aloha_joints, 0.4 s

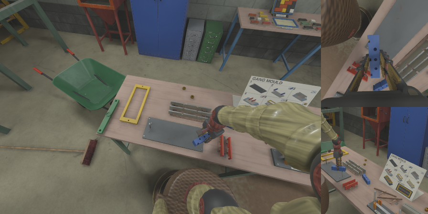R joints -7 -13 31 129 -2 33 56, 352 36 143, 0 -2 -100, 73 68 -1, 30. Torso joints 255. Base. Camera 41 212 872, 51 16 -85, 30 -95 0
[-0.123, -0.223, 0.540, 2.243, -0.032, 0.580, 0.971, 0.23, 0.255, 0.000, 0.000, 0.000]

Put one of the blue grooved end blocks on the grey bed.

[-0.419, -0.158, 0.536, 2.166, 0.001, 0.599, 0.914, 0.14, 0.255, 0.000, 0.000, 0.000]
